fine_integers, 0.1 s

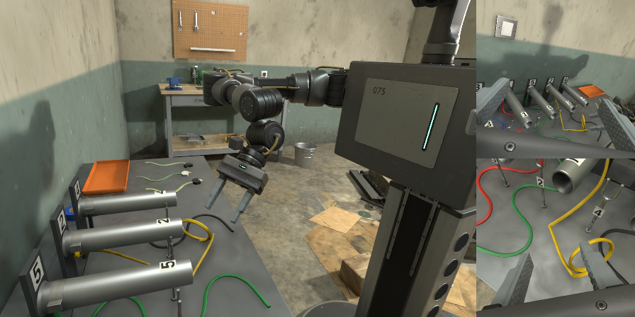R 531 -81 113, 64 31 -70, 58 -79 18, 59. L 498 340 394, 68 -73 -7, -72 -69 8, 110. Base. Camera 729 412 442, -40 -85 -36, -91 41 4
53070,-8056,11286,-26583,-9774,-11829,5858,49773,34035,39416,18144,-6988,16330,11000,0,0,0

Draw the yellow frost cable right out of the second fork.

52588,-8325,15282,-26679,-9835,-11683,6958,49739,34001,39417,18148,-6991,16330,11000,-24,0,-1
